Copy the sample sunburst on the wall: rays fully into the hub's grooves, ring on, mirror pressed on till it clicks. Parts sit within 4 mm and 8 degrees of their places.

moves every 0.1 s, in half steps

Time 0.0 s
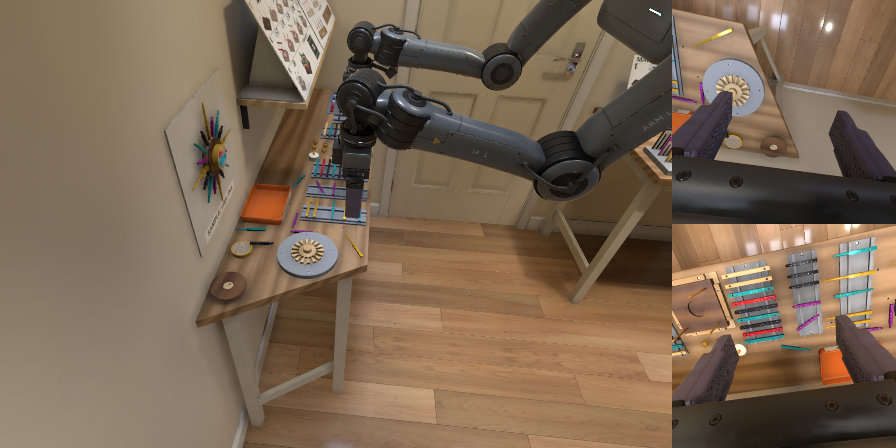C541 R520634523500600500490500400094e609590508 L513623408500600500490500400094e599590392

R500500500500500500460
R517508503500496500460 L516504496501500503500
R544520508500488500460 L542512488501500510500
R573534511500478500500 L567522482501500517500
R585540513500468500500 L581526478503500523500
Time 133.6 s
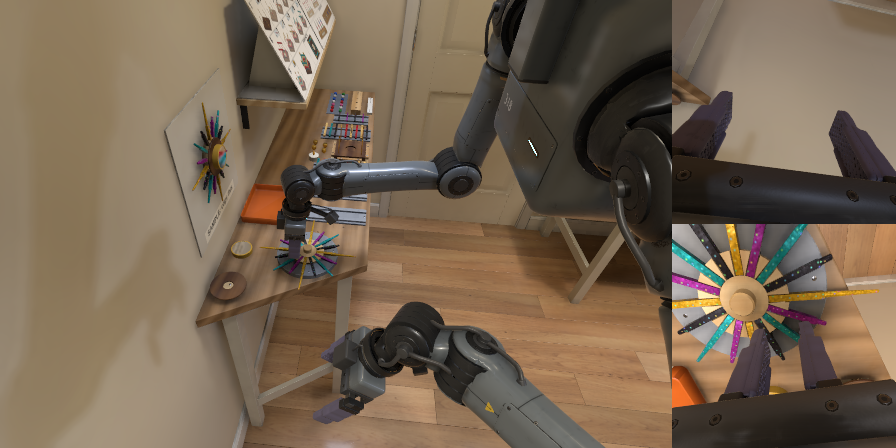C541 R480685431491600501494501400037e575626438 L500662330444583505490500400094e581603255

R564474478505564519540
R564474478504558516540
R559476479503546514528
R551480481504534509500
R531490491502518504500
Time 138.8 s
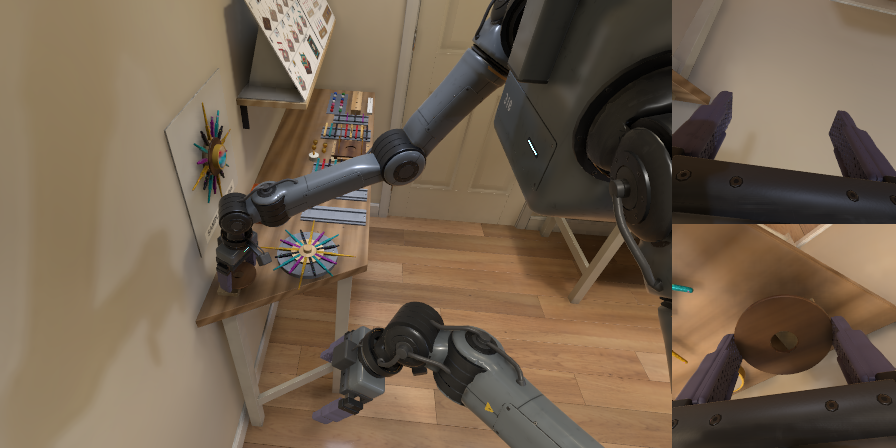C541 R447690415488599506453500412086e540613431 L499662330444583505490500400094e581603255

R587494554
R586494556
R586494556
R587496554
R585496553
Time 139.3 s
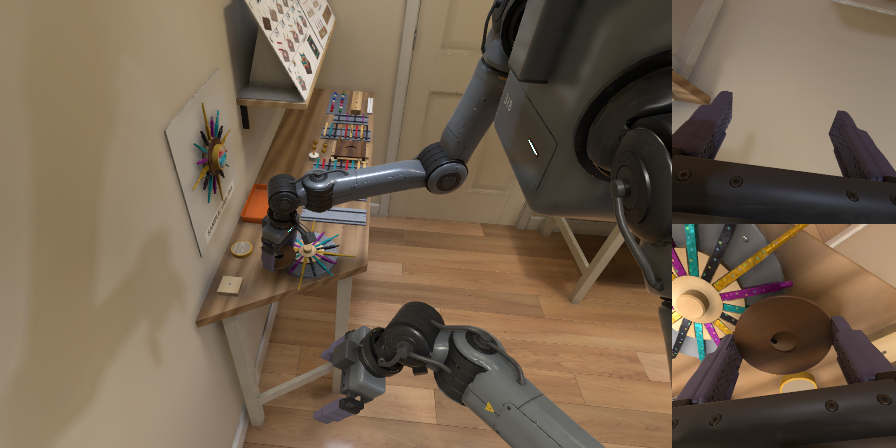C541 R471688430488599506453500412086e567624440 L500662330444583505490500400094e581603255

R575494550
R565496543
R545504529
R525514517
R509512508
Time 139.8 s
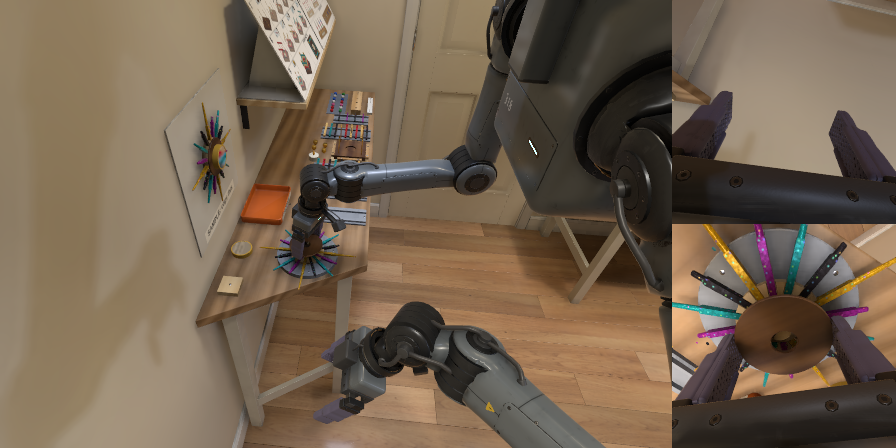C541 R486688440488599506453500412086e583626442 L500662330444583505490500400094e581603255

R502504504
hold
hold
hold
R500502500
R501504498
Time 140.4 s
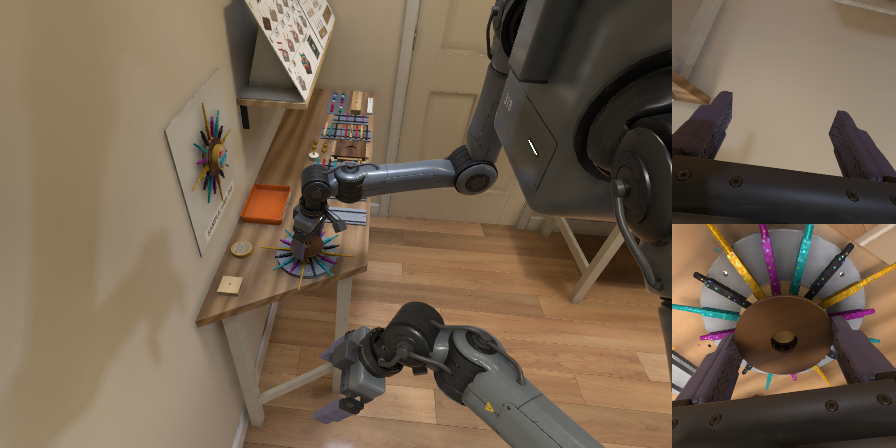C541 R487689440489599506453500412086e583626442 L500662330444583505490500400094e581603255

R501506498
R502508501
R502512501
R500514500
R500512500
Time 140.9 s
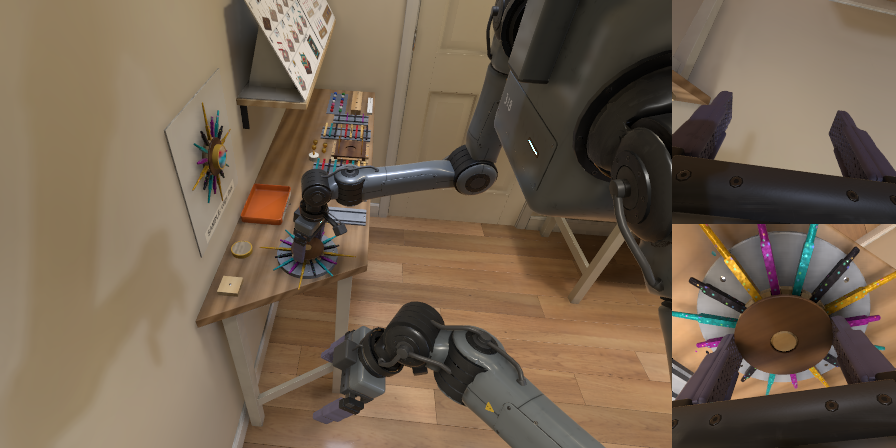C541 R487692440489599506453500412086e583626442 L500662330444583505490500400094e581603255

R500510500500500500510
hold
hold
hold
R498496499
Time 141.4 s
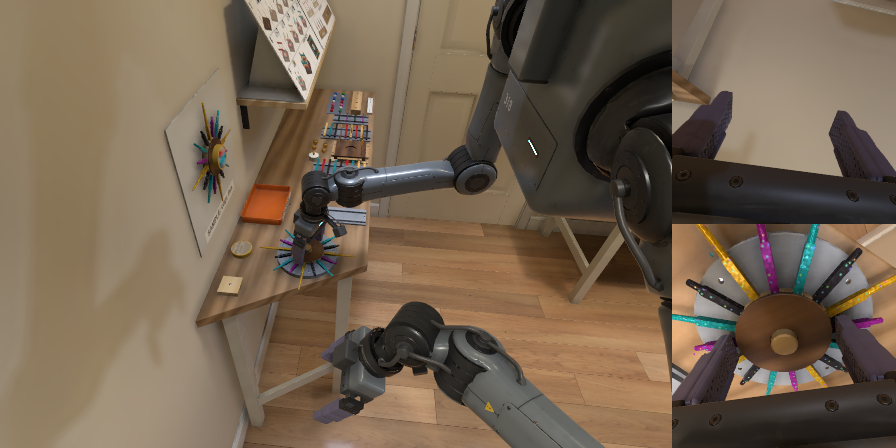C541 R487693440489599506453500412094e583626442 L500662330444583505490500400094e581603255

R489482498
R475468499
R441476502501500503500
R407492503501500505478
R393498504503500507500
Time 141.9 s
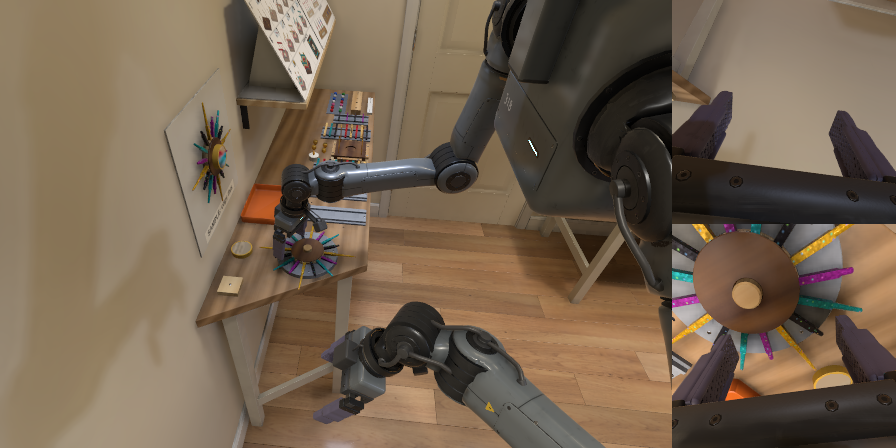C541 R471689440486599507453500412094e572625442 L500662330444583505490500400094e581603255

R393500504504500505500
R402500504502500504500e404470505
R407500503501500505500
R426500503
R446500501501500503500
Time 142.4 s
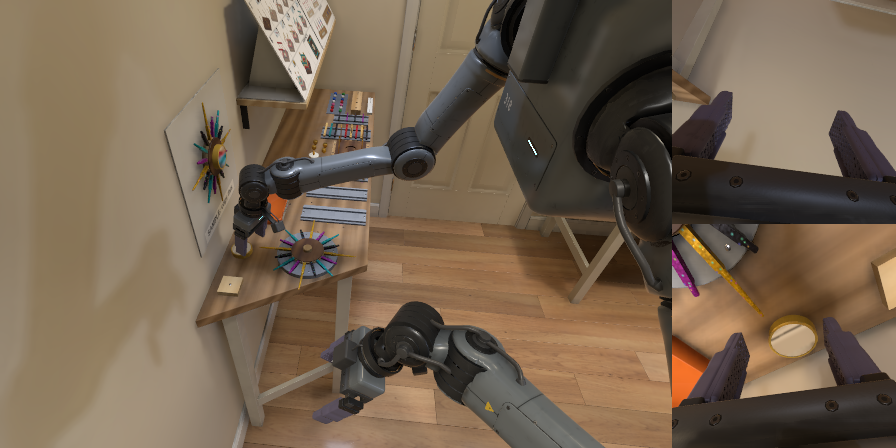C541 R447689441483598509453500412072e546617442 L499662330444583505490500400094e581603255

R474500501
R495500501
hold
R500500500
hold
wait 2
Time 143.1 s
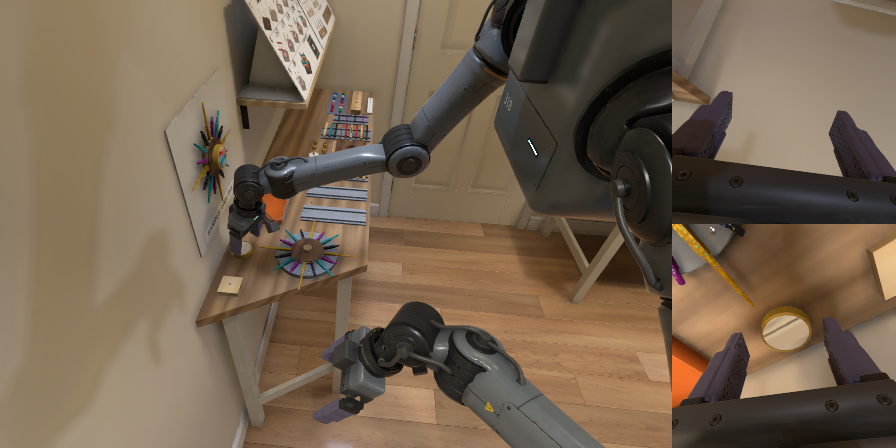C541 R445689441483598509453500412072e542615442 L500662330444583505490500400094e581603255

R487512506
R477524512
R479526511
R490524506
R496518502
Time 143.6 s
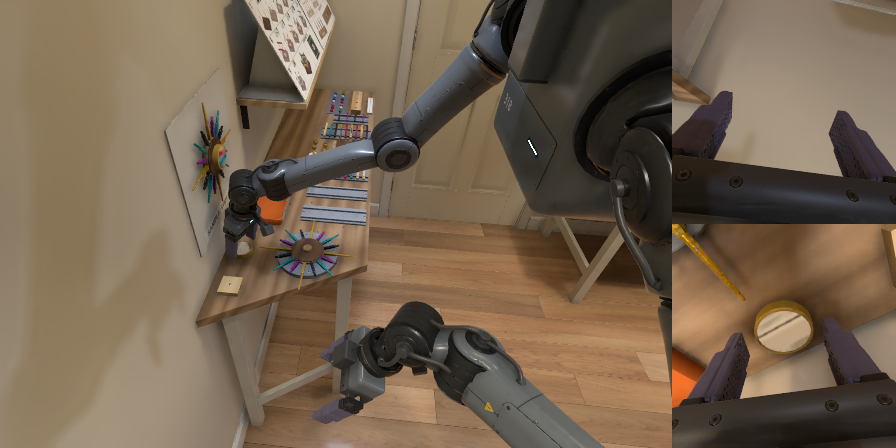C541 R441694443483598509453500412072e536610441 L500662330444583505490500400094e581603255

R497512501
R500510500
R502512501
R500508500
hold
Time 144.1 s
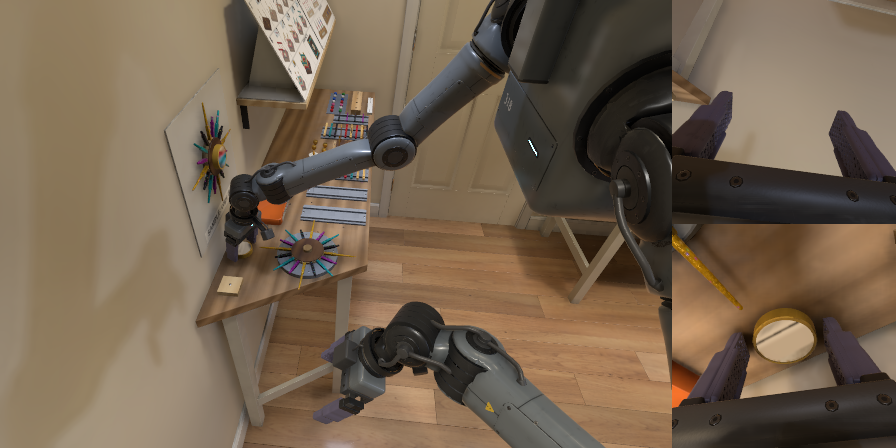C541 R441697444483598509453500412072e534609441 L500662330444583505490500400094e581603255

hold
R500500500500500500460
R502500501500500500460
R500500500500500500460
hold
hold
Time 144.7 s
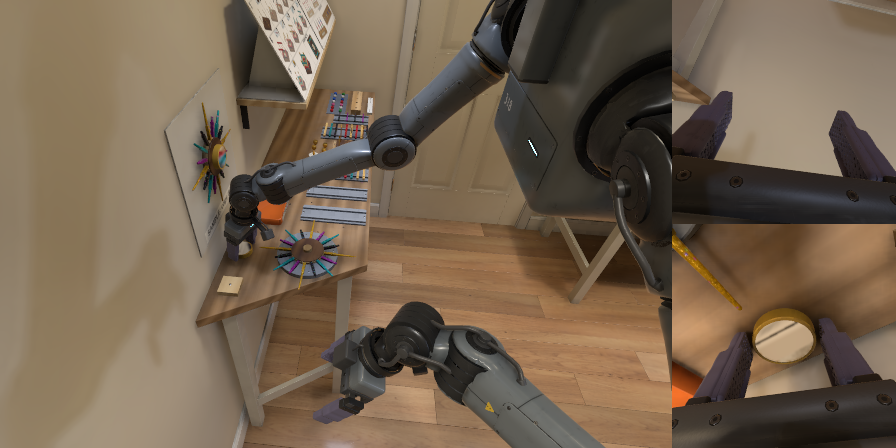C541 R441697443483598509453500412058e534609441 L500662330444583505490500400094e581603255

R500498500500500500460
R502496501500500500490
R508476498500500500490
R522458494500500500490
R555462493
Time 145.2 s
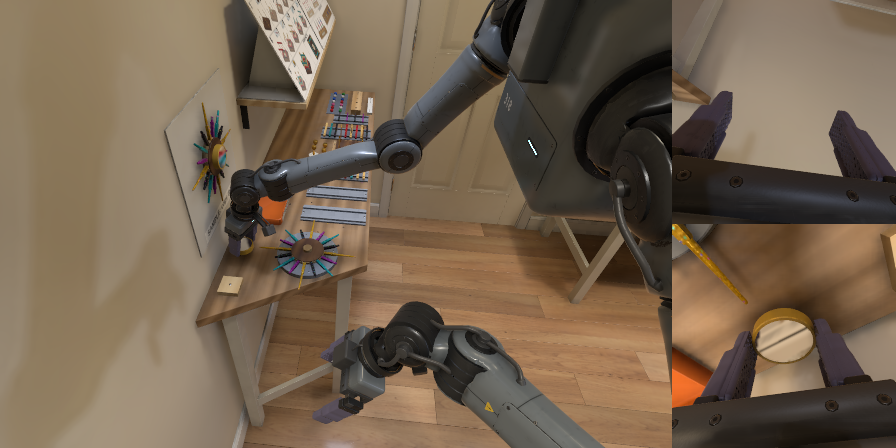C541 R443692443482598509453500412057e539613442 L499662330444583505490500400094e581603255

R586476493
R602486493
R602488493
R600488492
R599490494
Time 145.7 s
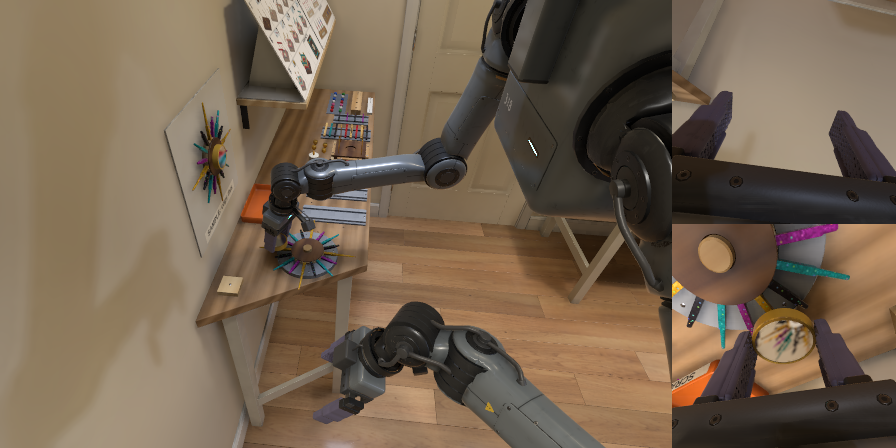C541 R468687441482598509453500412057e568624444 L500662330444583505490500400094e581603255

R592492494
R578494495
R550504497
R526512499
R509510501
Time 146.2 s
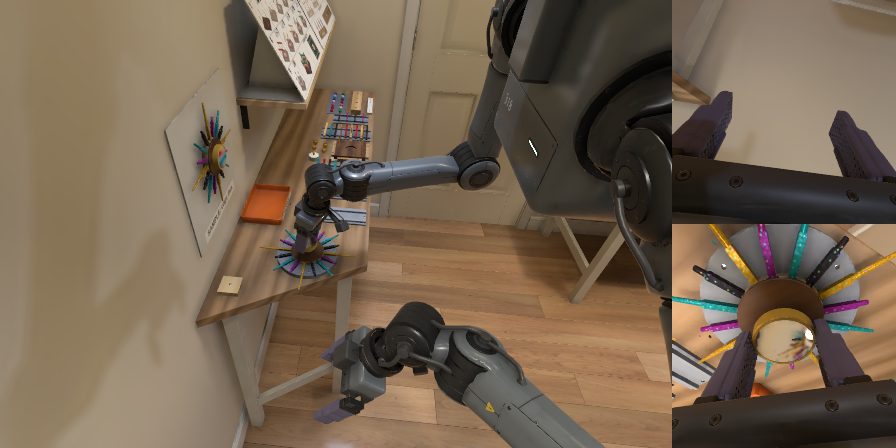C541 R486687440482598509453500412057e585625446 L500662330444583505490500400094e581603255

hold
hold
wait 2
R501502498
R502506501
R502510501
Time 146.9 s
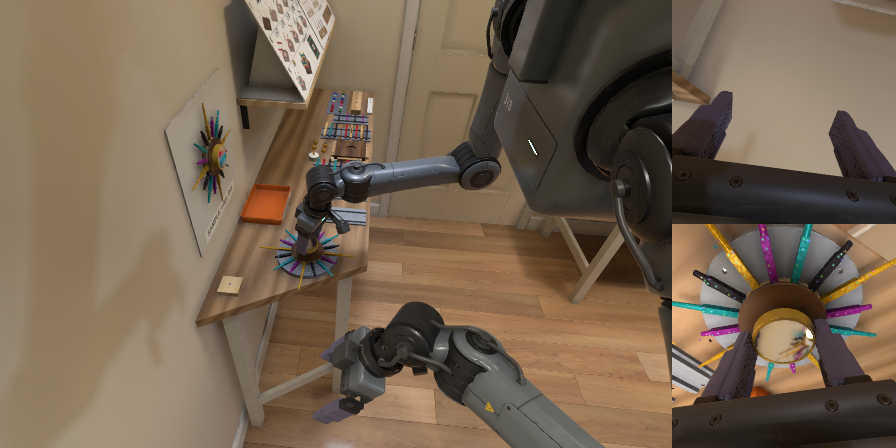C541 R487688440483598509453500412057e586625446 L500662330444583505490500400094e581603255

R502510501
R500510500
R500510500
R500510500
R500512500
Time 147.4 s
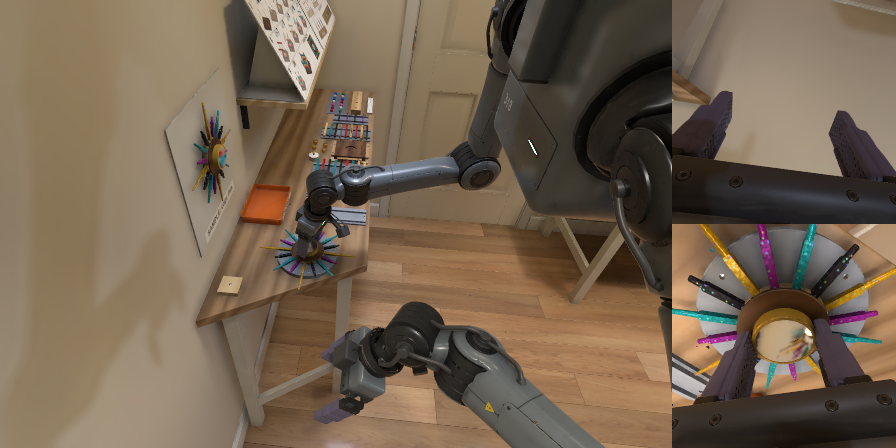C541 R487691440482598509453500412057e586625446 L500662330444583505490500400094e581603255

R500512500
R500514500
R503518499
R503520499
R503520499
hold
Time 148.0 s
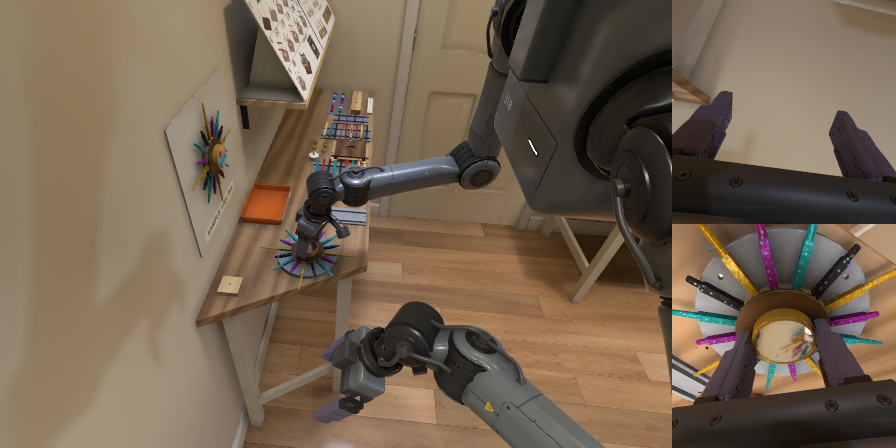C541 R486691440482598510453500412057e585625447 L500662330444583505490500400094e581603255

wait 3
R501512498
R501506498
R501502498
R501502498498500499515
hold
R501500498
hold
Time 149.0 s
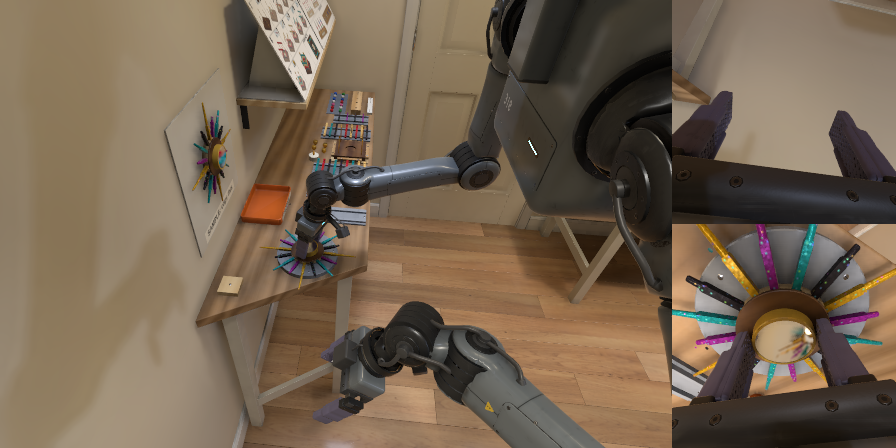C541 R487691440482598509453500412068e585626446 L500662330444583505490500400094e581603255

R500500500500500500500
hold
R502496501
R508474502
R519450507500500500522
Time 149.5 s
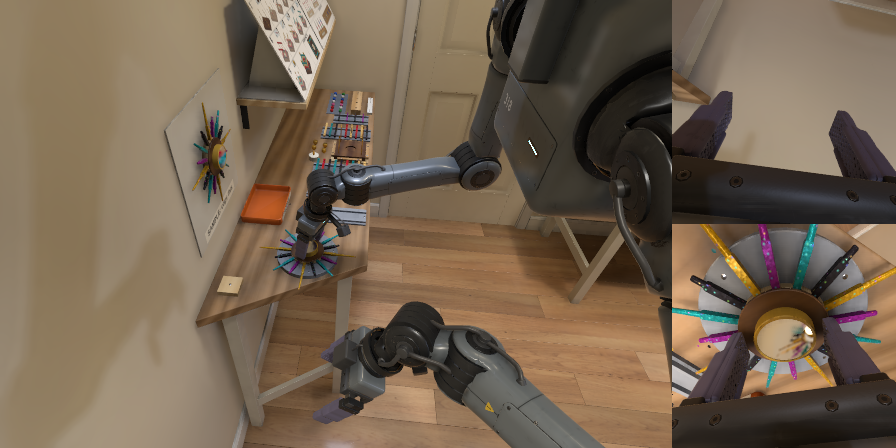C541 R487689440482598509453500412072e587625446 L500662330444583505490500400094e581603255

R536440529
R551438551
R557438560
R557442557
R549450550
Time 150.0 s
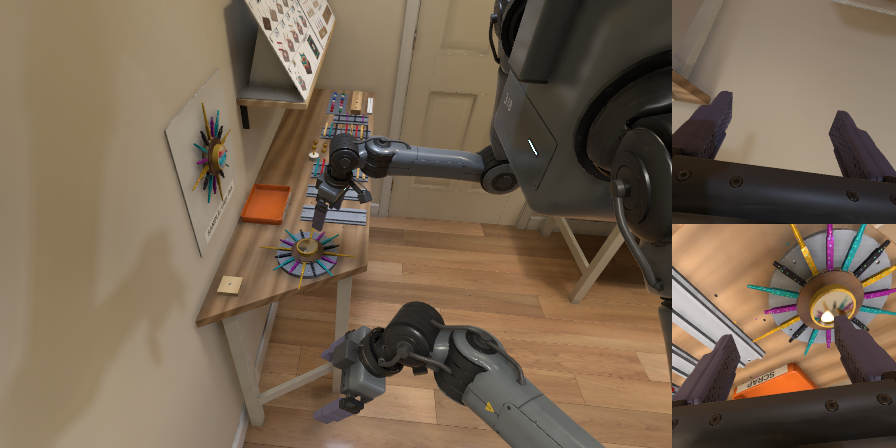C541 R501672453482598509453500412094e600625440 L500662330444583505490500400094e581603255

R539462540
R522480522
R508494507
hold
hold
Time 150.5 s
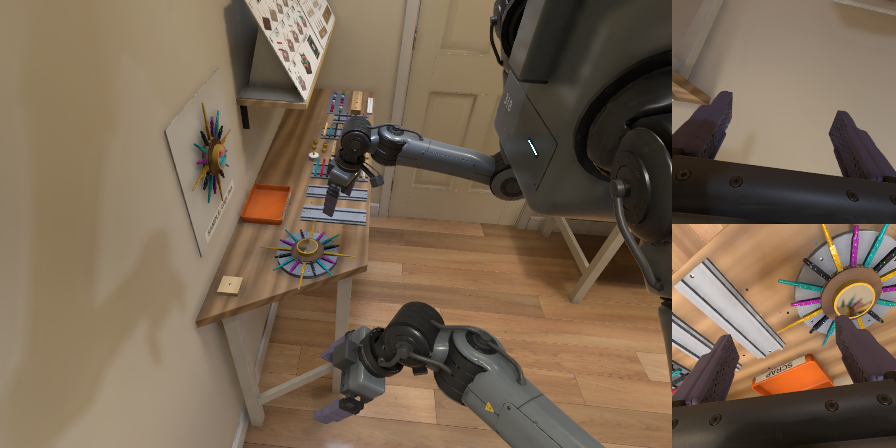C541 R506666459482598509453500412094e604624435 L500662330444583505490500400094e581603255

hold
hold
hold
hold
hold
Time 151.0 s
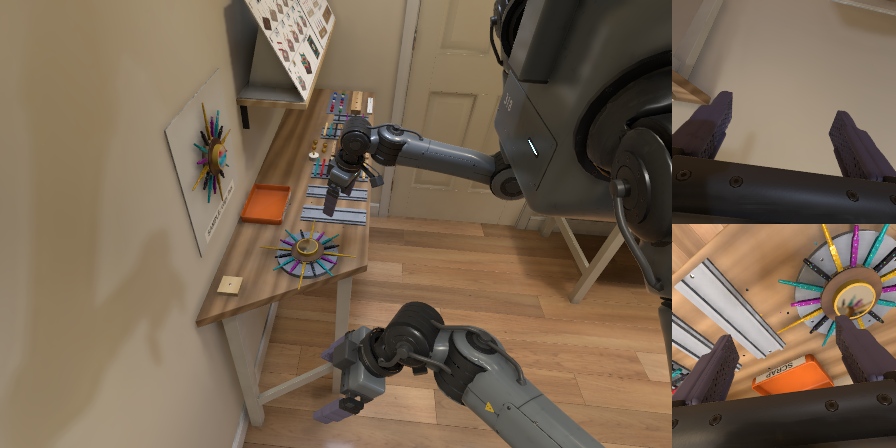C541 R506666458482598509453500412094e604624436 L500662330444583505490500400094e581603255

hold
hold
hold
hold
hold
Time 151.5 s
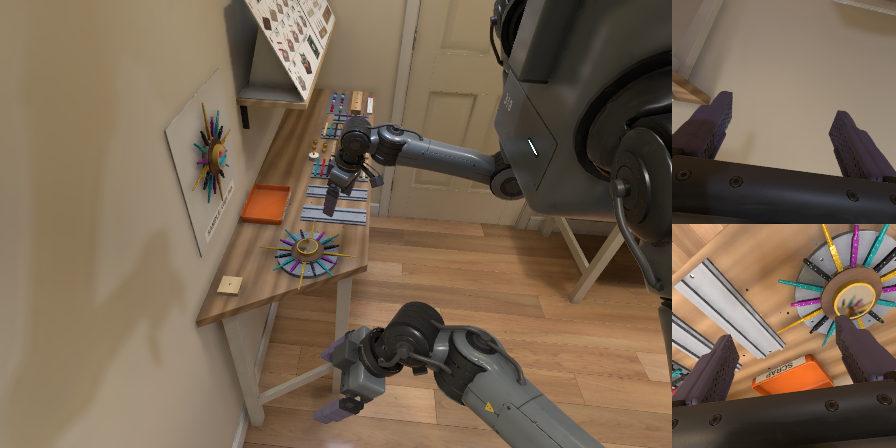C541 R506666458482598509453500412094e604624436 L500662330444583505490500400094e581603255

done
